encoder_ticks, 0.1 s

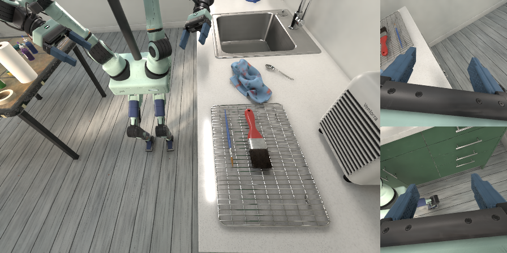R joints -30 -8 -6 93 21 70 112, 279 -35 906, 10 74 -66, 99 -14 0, 94. L joints 42 -37 -19 121 54 73 51, 174 365 867, 84 -30 -46, -50 -77 -41, 94. Torso joints 179. Camera 867 396 1222, -61 -7 -79, -2 100 -7
1702,1960,1977,3105,2284,2850,3320,94,2528,1629,1830,3419,2664,2882,2623,94,179

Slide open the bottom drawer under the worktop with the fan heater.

1740,1954,2006,3119,2291,2841,3305,94,2494,1624,1812,3430,2656,2859,2620,94,155
